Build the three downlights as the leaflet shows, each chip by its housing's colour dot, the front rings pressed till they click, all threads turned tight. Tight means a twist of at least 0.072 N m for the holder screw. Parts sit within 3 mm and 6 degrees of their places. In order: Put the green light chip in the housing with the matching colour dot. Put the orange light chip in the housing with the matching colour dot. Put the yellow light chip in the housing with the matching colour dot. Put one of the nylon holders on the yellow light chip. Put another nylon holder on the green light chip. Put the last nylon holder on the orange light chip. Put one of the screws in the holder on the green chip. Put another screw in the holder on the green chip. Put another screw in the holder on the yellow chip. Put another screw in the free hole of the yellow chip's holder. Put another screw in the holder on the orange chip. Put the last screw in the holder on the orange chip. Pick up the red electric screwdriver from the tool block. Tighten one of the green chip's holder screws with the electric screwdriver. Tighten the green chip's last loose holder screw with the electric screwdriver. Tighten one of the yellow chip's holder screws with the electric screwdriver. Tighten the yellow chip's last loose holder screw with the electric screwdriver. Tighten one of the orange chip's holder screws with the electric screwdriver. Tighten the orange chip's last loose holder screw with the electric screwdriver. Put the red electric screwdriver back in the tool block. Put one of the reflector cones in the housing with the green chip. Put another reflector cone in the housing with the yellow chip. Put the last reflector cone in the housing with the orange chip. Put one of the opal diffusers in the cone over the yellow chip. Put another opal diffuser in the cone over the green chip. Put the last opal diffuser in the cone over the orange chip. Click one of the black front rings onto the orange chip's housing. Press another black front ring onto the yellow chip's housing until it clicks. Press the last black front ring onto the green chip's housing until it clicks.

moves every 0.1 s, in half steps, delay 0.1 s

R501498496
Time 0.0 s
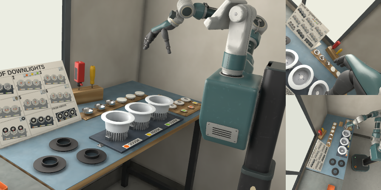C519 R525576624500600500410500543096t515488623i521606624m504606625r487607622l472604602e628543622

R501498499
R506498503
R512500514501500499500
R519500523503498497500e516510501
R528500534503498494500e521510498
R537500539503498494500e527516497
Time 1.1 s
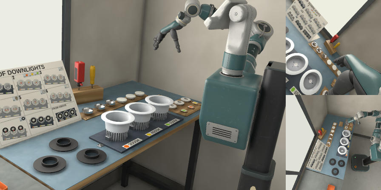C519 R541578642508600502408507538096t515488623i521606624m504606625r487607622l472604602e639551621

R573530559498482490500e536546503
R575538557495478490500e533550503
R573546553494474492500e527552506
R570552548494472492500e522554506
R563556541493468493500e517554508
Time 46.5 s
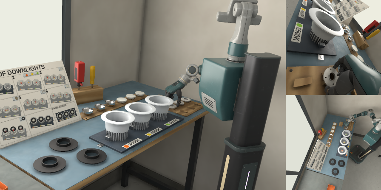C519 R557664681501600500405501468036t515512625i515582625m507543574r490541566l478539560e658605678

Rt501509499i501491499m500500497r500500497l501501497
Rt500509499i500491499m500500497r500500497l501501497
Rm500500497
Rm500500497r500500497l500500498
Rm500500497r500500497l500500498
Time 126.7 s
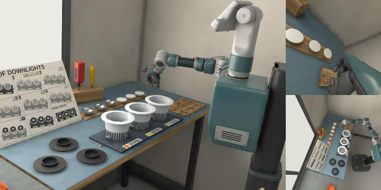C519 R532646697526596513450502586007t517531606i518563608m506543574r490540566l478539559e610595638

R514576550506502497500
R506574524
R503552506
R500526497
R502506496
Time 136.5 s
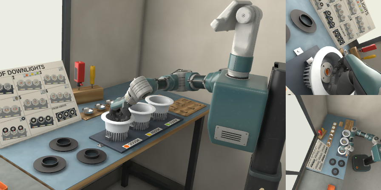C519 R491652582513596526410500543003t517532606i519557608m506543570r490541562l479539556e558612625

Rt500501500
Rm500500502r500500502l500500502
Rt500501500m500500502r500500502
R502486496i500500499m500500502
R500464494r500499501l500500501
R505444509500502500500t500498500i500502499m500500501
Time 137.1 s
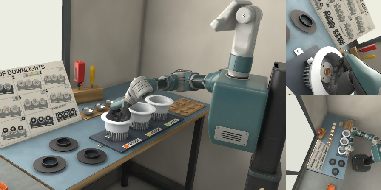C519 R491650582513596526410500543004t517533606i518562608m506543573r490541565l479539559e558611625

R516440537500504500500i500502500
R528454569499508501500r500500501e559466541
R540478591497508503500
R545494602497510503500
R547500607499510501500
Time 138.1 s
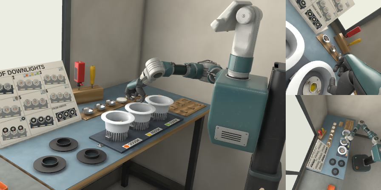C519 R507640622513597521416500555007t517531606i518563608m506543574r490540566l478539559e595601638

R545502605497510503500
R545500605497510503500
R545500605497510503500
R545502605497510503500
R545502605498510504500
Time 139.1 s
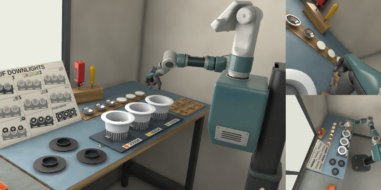C519 R531642679513598513428500570007t517531606i518563608m506543574r490540566l478539559e624590636

R544516604499510501500
R538540588500508503500
R530570565500506503500
R518586538
R508582514500502500500
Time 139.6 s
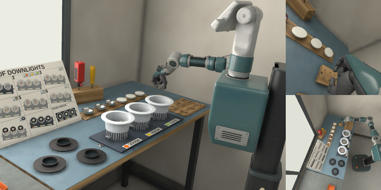C519 R540650700512599510433501574007t517531606i518563608m506543574r490540566l478539559e622592636

R503558500
hold
R502504496
hold
hold
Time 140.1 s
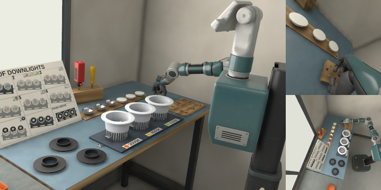C519 R540663702512599510434501575007t517531606i518563608m506543574r490540566l478539559e620594637

R497504497
R496510498
R496514498
R499510499
hold
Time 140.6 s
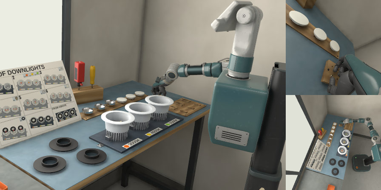C519 R540665703512599510434501575007t517531606i518563608m506543574r490540566l478539559e619595637

hold
Rt500503500i500498500
Rt500505500i500495500
hold
Ri500495500
Ri501495500
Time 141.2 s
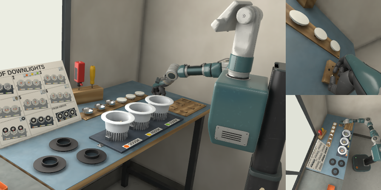C519 R540665703512599510434501575000t517536606i518559608m506543574r490540566l478539559e619596637

Rt500501500i501495500
Rt500501500i501495500
Rt500498500i500499500
Rt500500499i500499499m500500499r500500498l500500499
Rm500500498r500500497l501500498
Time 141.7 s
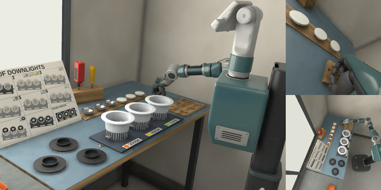C519 R540665703512599510434501575000t517535606i519555608m506543574r490540566l478539559e619596637

Rt500502499i500498499m500500497l501500497
Rr500500498
Rm500500498r500501498
Rl500501499
R501494499
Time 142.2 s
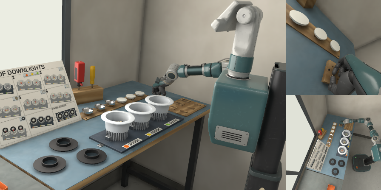C519 R540665703512599510434501575000t517535606i519554608m506543570r490541562l479539556e619596637

R501486499
R502466496
R502444496
R499420493
R496402487
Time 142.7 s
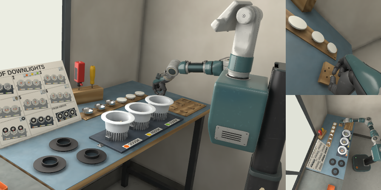C519 R540655702512599510434501575000t517535606i519554608m506543570r490541562l479540556e621593636

R486408464
R473434432499500501500
R463464407497500503500
R457484395
R458494392497502503500
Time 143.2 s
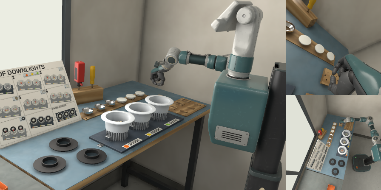C519 R534641688511599509434500575000t517535606i519554608m506543570r490541562l479540556e623591636

R456498391
R456498391497500503500
R456498391497500503500
R458496392497500503500
R456496394497500503500
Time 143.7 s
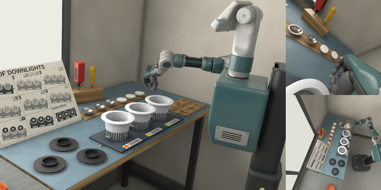C519 R522641662509599508435500576000t517535606i519554608m506543570r490541562l479540556e619593637

R455498392e450520508
R455498392497500503500
R458496392
R458498392496500501500
R458496392
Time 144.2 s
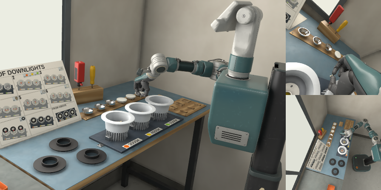C519 R510640632506600505435500576000t517535606i519554608m506543570r490541562l479540556e602600638

R458496392497500503500
R458496392
R456498394497502503500e406524481
R455498392e399520473
R456498394497500503500
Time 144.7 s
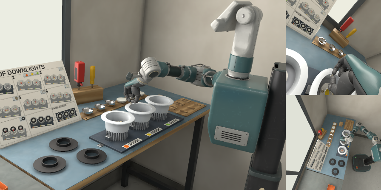C519 R500639608504600503435500576000t517535606i519554608m506543570r490541562l479540556e583607636

R458498392
R458496392497500503500e404496458
R459504396e411470463
R464518408497500503500e426464465
R474536431e449482471
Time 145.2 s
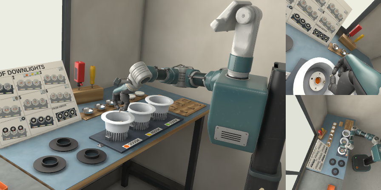C519 R488641580502600501435500576000t517535606i519554608m506543570r490541562l479540556e555606624

R486548461e475504482
R496542484
R502522496
hold
hold
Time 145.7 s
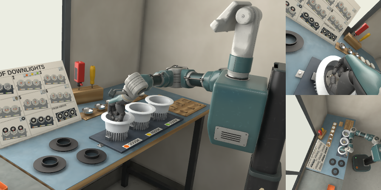C519 R486648575502600501435501576000t517535606i519554608m506543570r490541562l479540556e551607622

hold
R499506496
R497512494499502499500
R497512494
R499506496499500499500
R500504497
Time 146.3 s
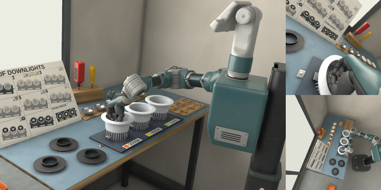C519 R485650574503600500435502576000t517535606i519554608m506543570r490541562l479540556e551608621

R501504499
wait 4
R502500496
hold
R502502496
hold
hold
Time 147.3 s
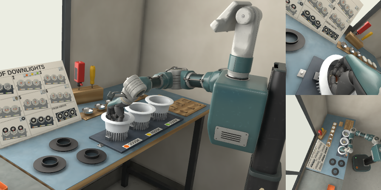C519 R485651574503600500435502576000t517535606i519554608m506543570r490541562l479540556e551608621

R501500499
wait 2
R500500497
R500502497
Rt500501500i500499500
R503502497t500499500i500501500
Rt500498500i500502500
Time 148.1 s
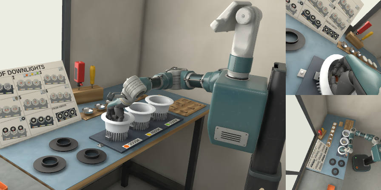C519 R485652574503600500435502576000t517535606i519554608m506543570r490541562l479540556e551609621

Rt500497500i500503500
Rt500497500i499506500m500500502r500500502l500500501
Rt500497500i499506500
Ri499507500
R500498500t500496501i499507501l500499501
R501496501i499508501
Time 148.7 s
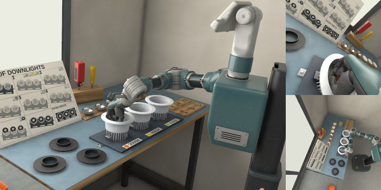C519 R485652574503600499435502576001t517534605i519557607m507543572r491541564l479540557e551609621

R503494503t500495502i499508502
Rt500495502i499509502
Rt500495502
Rt500498501i499504501m500500503r500499502l500500502
Rt500499500i500499500m500500502
Rt500500499m500500499r499500500l501500500
R497486500r499500498l501500498
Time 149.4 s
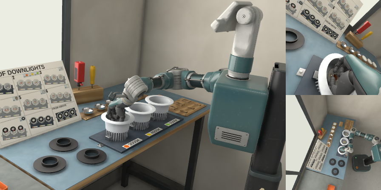C519 R486652575503600500435502576004t517532607i518561608m507543574r491540565l478539559e552609621

R500466500t500501499m500500497r500500497
R501448501t500501501i500502501m500500502r500500502l500500501e496464504
R503438500i500502500r500500502e495438510
R501448499t500500501i500501500e494440505
R503472497r500500501l500500501e500464506
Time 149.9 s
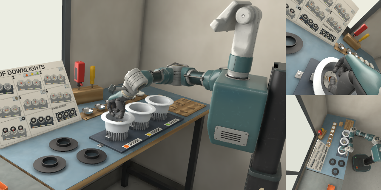C519 R486643575503600500435502576004t517533606i518561608m507543573r490540565l479539559e551602622

Re500492500
R501500499
hold
B501500499
B506502495
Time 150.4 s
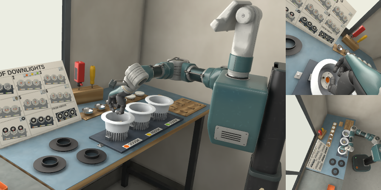C519 R486640575503600500435502576004t517533607i518561608m507543574r490540566l478539560e551598623

B515506486
B527510476
B537514467
B546517461
B551519456
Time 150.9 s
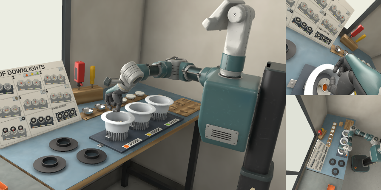C519 R480640582503600500440502580004t517533607i518561608m507543574r490540566l478539560e547598625

B553520454
B552519454
B548518457
B542515462
B534513470
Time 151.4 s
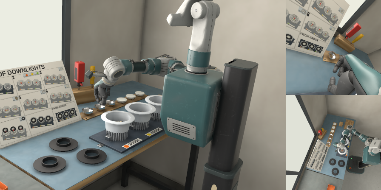C519 R465640601503600499453502588004t517533607i518561608m507543574r490540566l478539560e539598633

B524509479
B513505489
hold
hold
hold
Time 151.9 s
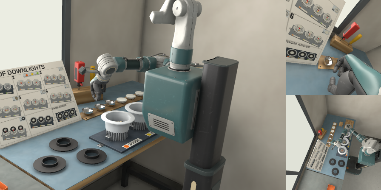C519 R460640610503600499459502591004t517533607i518561608m507543574r490540566l478539560e536598637

hold
hold
hold
hold
hold
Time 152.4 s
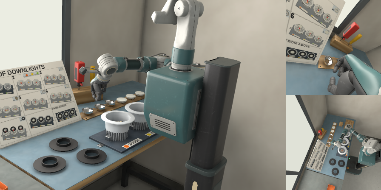C519 R460640609503600499459502591004t517533607i518561608m507543574r490540566l478539560e535598637

Ri500500501
Rt501496505i499505507m499500503
Rt501486514i499520516m498506525
Rt501471517i500534516m497530545
Rt498463512i505534509m501552546
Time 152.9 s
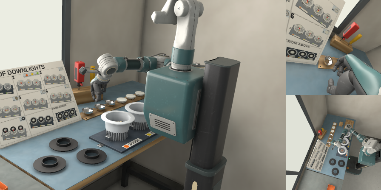C519 R460640609503600499459502591031t518519620i519584624m504545597r490540566l478539560e535598637

Rt498472504m503558528
Rt498483499m501533509
Rt498492498i502504499m501518499
Rt499496499i502504499
hold
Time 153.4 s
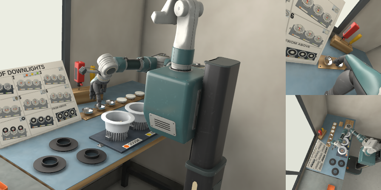C519 R460640610503600499459502591096t515489623i523604625m507603626r490540566l478539560e535598637

R498494499t500503501i501495501m499497500
R489470510500498500500t500508501i500488501m499490500
R477448526500496500500t500511501i500488500m500487500
R459442552500492500500t500512500i500489499m500488500
R442450573502490501500t500510500i500496500m500495500
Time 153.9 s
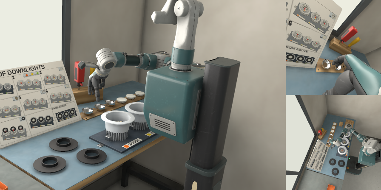C519 R456632615503600499456502590078t515499624i524592625m506593625r490540566l478539560e535594637

R434454586501488503500t500505500i500497500m500495500e494474499
R431454587501488503500t500504500i500497500e489472498
R432452585501488503500t500503500r500500498l500500498
R433452583501488503500t500501500i500499500r500501500l501500500
R432452585502488504500i500501500r500500501
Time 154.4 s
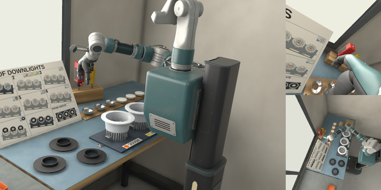C519 R439620637502600499447502585067t515506624i524587625m506588625r490540565l478539559e531588636

R434454586502488504500r500500501
R439454589501488503500
R449452593501488503500
R469454601503488502500e463470476
R490460601503490502500e469472479
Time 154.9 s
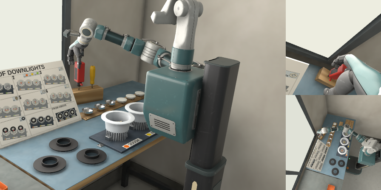C519 R426610658501600498440502580067t515506624i524588625m506588625r490540566l479539560e522583631

R505480585503492502500e482482487
R505502557
R504508528502498501500
hold
R500500496
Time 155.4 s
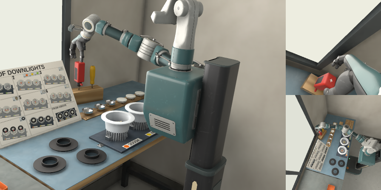C519 R426607675501600499436501576067t515506624i524588625m506588625r490540566l479539560e518579628

R500500496502500501500
hold
Rt500501500i500498500
R507514497
R513538501500498500500t500510500i500494501m500495500r500500499l500500499
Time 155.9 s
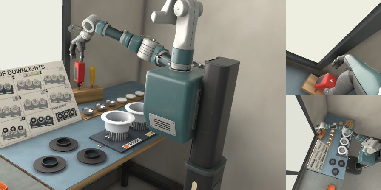C519 R426608675500600500436500576066t515506624i524587625m506588625r490540566l479539560e518580629

R517558503t500503500i500497500m500497500r499500500l499500500
R511562502t500504500i500495500m500495500r499500500
R503546495t500504500r500500501l500500501
R499520495t500517498i499492500m500492499r501500498l501500498
R500502496t500502500i500498500m500498500r501500500l501500500
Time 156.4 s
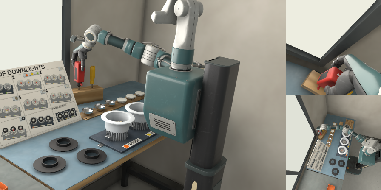C519 R428620676500600500435500576054t516513624i524581625m506583625r490540566l478539560e522587632

Rt500499500
Ri501496500m500497501
Ri500495500
Rm500495500
Ri500495500m500495500
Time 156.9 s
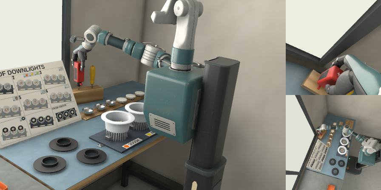C519 R428620676500600500435500576045t515515624i524575625m506577626r490540566l479539560e522587632

Ri500495500m500495500
Rm500495500
Ri500501500m500495500
Rm500495500
Rt500502500i500499500m500499500
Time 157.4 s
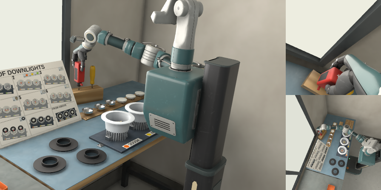C519 R428620676500600500435500576041t515515624i524572625m506570626r490540566l479539560e522587632

Rt500514498i499492499m500494498r500500499l500500499
Rt502526494i499486497m500489495r500500497l500500497
Rt502532492i498485496m499485494l501500497
Rr500500497
Rt502532491i498484495m499483494r500500497l501501497
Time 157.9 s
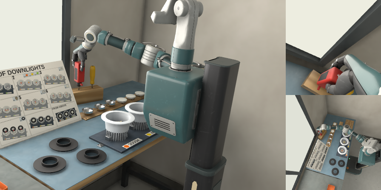C519 R428620676500600500435500576036t515518624i524569625m506570625r491540563l479539557e522587632

hold
Rr500500497
Rm500484494r499500497l500500498
hold
Rr500501497l500500498
R500498496
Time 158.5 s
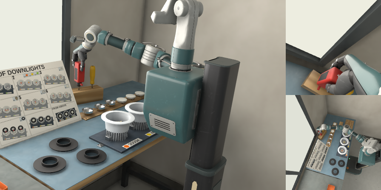C519 R428620676500600500435500576036t515518624i524569625m507569625r490540559l479540553e522587632

R501496494
Rt503532491i498484496r499501499l500501499
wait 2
R500494496r500502499l500501499
R500472496
R500446496
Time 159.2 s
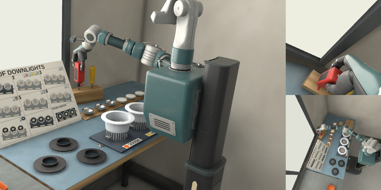C519 R428620675500600500435500576036t515518624i524569625m507569625r490542556l478541551e522587632

R500422496
R506418494
R522428490500498500500
R544444485500496500500e540480519
R576464478500496500500e575496538
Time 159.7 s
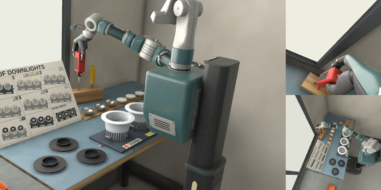C519 R429604675500600500434500576036t515518624i524569625m507569625r490543556l478542550e521579630

R596474472500494500500e602506543
R609482467500492500500e613512541
R610484466499492497500
R610484466499492497500
R608486465499492497500
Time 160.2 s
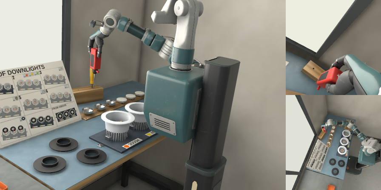C519 R452598669500600501431500572036t515518624i524569625m507569625r490543556l478542550e546580640

R610484466498492499500
R610484466498492499500
R610484466498492499500
R610484466499492497500
R608484467499494497500e602500482
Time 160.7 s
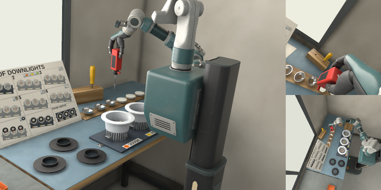C519 R479595661501600500426500567036t515518624i524569625m507569625r490543556l478542550e572583642

R608484467500494500500
R609484467498492499500
R609482467499492497500
R608482467499492497500
R608484467500492500500
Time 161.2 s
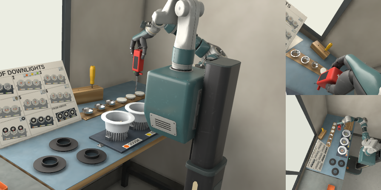C519 R507592654501600501422501563036t515518624i524569625m507569625r490543556l478542550e597584636

R609486467500492500500
R606490468498494499500
R589510472499494497500
R567534478
R539550486
